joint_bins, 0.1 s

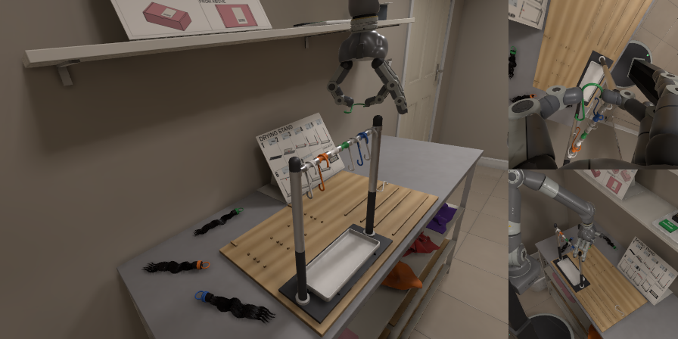R joints -32 24 -69 122 12 61 106, 438 -205 418, 1 -1 -100, -100 -7 -1, 26, tips 0 -27 158, 30 100 174, 0 22 160, -30 100 174. Torso joints 989. Base. Camera 314 541 588, 49 -76 -42, -86 -49 -12

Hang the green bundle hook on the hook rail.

109 126 118 131 127 130 148 19 128 128 128 128 128 128 128 128 128 128 128 128 128 128 128 128
